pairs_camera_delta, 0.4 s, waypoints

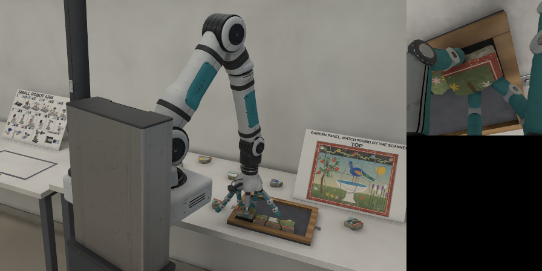R 158 268 1354, -3 94 34, 14 -33 93, 45, tips 0 -31 146, 101 -33 139, 17 24 146, -18 25 147, -110 -35 131. Base. Camera 746, 5 -94 -33

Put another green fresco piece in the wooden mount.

position x=-1 y=+9 z=+3 grip=-15 thumb thumb_x=+0 thumb_y=+9 thumb_z=-4 index index_x=+5 index_y=-1 index_z=-4 middle middle_x=-3 middle_y=-5 middle_z=-2 ring ring_x=+4 ring_y=-8 ring_z=-3 little little_x=+0 little_y=+0 little_z=+0 | base forward=+0 left=+0 turn_left=+0.1
